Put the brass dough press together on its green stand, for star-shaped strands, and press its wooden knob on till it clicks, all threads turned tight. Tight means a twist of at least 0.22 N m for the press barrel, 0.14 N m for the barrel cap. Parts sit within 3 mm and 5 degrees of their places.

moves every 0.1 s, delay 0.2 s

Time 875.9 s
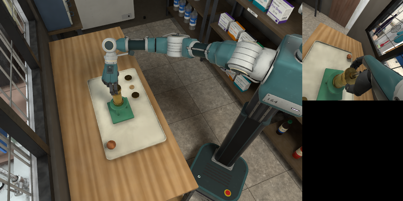C553 R453720428500600500493500400051t514514624i524578625m507581625r490543556l478542551e532666447

hold
R502501499
hold
Rt504531494
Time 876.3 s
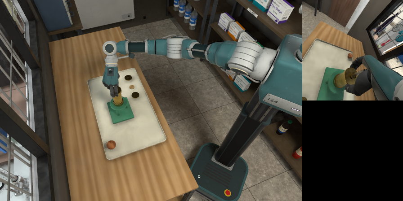C553 R453723428499600500493500400051t514513624i524578625m507580625r490543556l478542551e532668446

hold
R502500499500506500500
R502500499500518499500
R502500499500532499500
R502500499500542499500
R502500500500548500500t504531493m499485497
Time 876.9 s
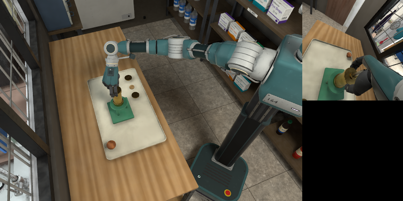C553 R452723428499600500488500401051t515513625i524578625m507580625r490543556l478542551e534669448

R501500500500550500500
R501500500500551501500
R501500499500551501500
R501500499500551500500
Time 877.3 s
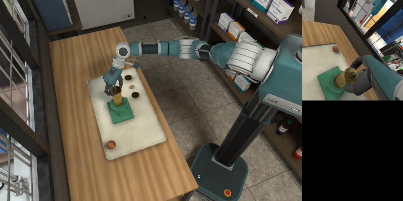C553 R452723428501600500430501429051t515514624i524579625m507581625r490543556l478542551e549676453

R501500499500551500500
R501500500500551500500
R501500500501551500500
R501500500501551500500
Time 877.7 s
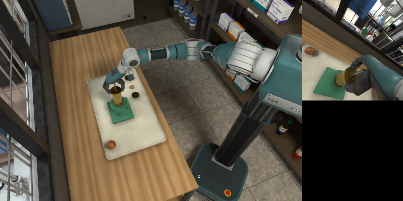C553 R452723427501600500402501482051t516514624i524579625m507581625r490543556l478542551e556680454

R501500500501550500500
R501500500500550500500t501529494i498484498m499484496
R501500501500551499500
R501500501500551499500
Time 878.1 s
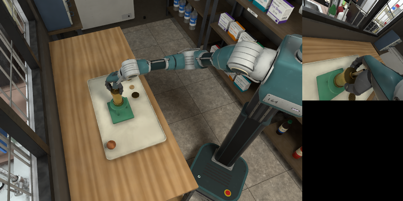C553 R452723428500600500417500556051t517514624i524579625m507581625r490543556l478542551e550688444

R501500500500550499500
R502500500500546499500t500530493i499485497
R502500500500539499500
R502500500501527499500
